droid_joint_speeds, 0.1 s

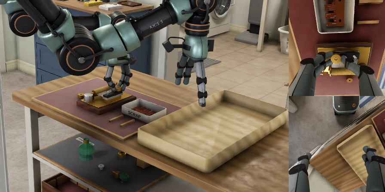R joints 30 -10 87 -10 -117 -89, 564 -184 257, 0 1 -100, 0 100 1, 126, tips 0 -75 146, 12 74 147, -12 74 147. L joints 11 14 80 14 -90 26, 486 326 78, 0 1 -100, -88 -48 0, 17, tips 0 17 145, 12 -17 146, -12 -17 147. Torso joints 889. Base. Camera 124 -1253 693, 26 89 -37, 96 -27 4

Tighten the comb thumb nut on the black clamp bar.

[0.00, 0.00, 0.00, 0.00, 0.00, 0.00, 0.00, 0.000, 0.000, 0.000, 0.000, 0.000, 0.000, 0.000, 0.000, 0.000, 0.06, 0.01, -0.08, 0.07, -0.03, -2.05, 0.98, 0.000, 0.000, 0.000, 0.000, 0.000, 0.000, 0.000, 0.000, 0.000, 0.000, 0.000, 0.000, 0.00]
